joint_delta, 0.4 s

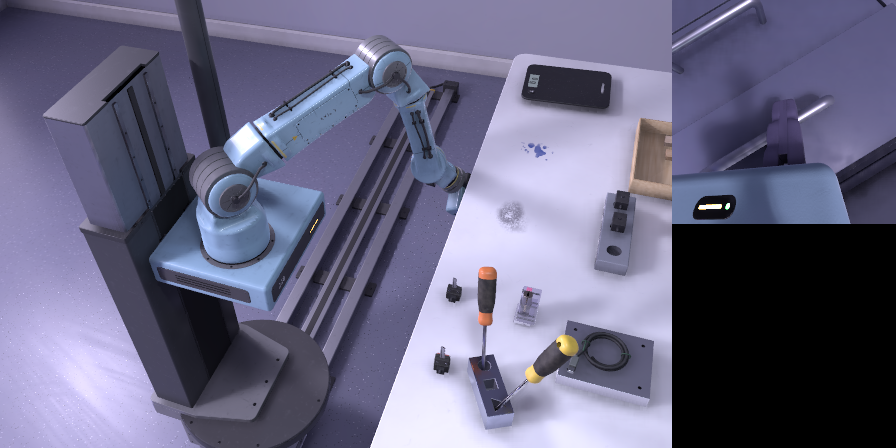R joints -50 64 -3 102 28 -35 41, 504 442 39, 58 37 -72, -9 91 40, 0. Torso joints 498. Base. Camera 719 -892 1253, -30 65 -70, 93 36 -7

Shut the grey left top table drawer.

R508503499484491514494500 B500500500
